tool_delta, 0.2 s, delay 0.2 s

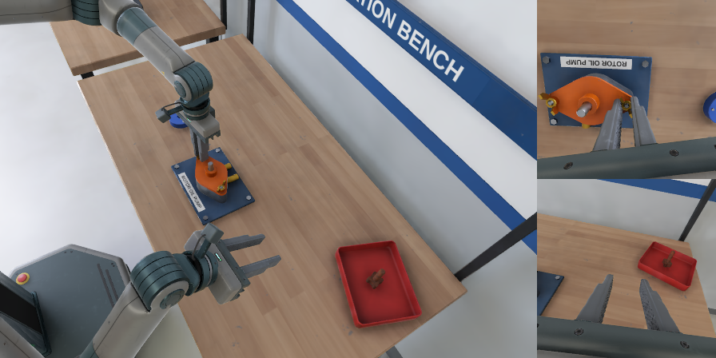R 49 722 323, 67 58 47, 58 0 -82, 46. L -125 839 660, 0 100 0, -66 0 75, 16. Camera 910, 6 82 57, 100 -8 0

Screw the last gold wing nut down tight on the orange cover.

R500500500 L500500500500500497520
